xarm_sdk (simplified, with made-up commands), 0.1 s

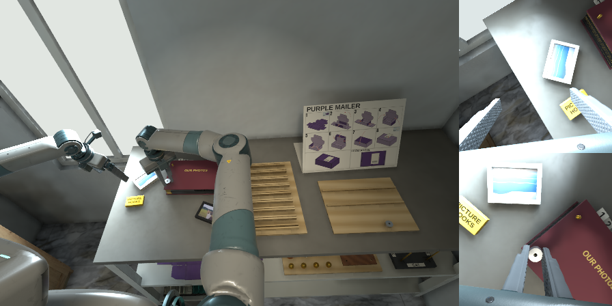R 658 38 63, 0 0 -100, 61 -79 0, 23. L 672 263 112, 23 -10 -97, -39 -92 0, 128. Base. Camera 32 -274 907, 67 4 -74, -2 -100 -6
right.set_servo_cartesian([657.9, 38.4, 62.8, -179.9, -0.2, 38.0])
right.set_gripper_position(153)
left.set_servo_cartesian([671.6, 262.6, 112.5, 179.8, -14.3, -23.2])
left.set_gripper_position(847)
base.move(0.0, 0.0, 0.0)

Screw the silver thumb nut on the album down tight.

right.set_servo_cartesian([657.5, 38.0, 62.7, -180.0, 0.1, 4.0])
right.set_gripper_position(0)
left.set_servo_cartesian([671.5, 262.6, 112.2, 179.9, -14.3, -23.2])
left.set_gripper_position(850)
base.move(-0.1, 0.0, 0.0)
